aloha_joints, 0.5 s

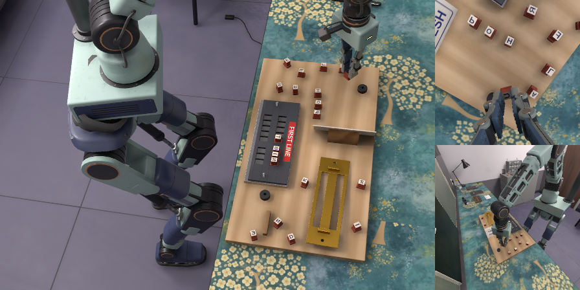R joints -9 44 -12 90 12 47 -41, 582 3 92, 1 0 -100, -54 84 0, 13. Torso joints 324. Camera 319 -952 1270, -6 54 -84, 99 -5 -11
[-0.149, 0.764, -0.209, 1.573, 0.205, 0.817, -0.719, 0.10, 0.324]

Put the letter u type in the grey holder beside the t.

[0.094, 0.540, -0.104, 2.000, 0.098, 0.600, -1.276, 0.07, 0.324]
